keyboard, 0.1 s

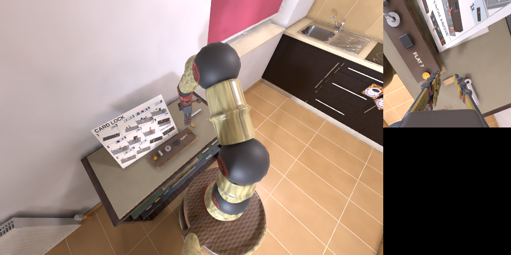R -32 796 568, 0 100 -1, -31 1 95, 37. Base. Camera 905, 0 84 54, 100 0 0

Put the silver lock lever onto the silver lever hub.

> d4 f6 w16 q4
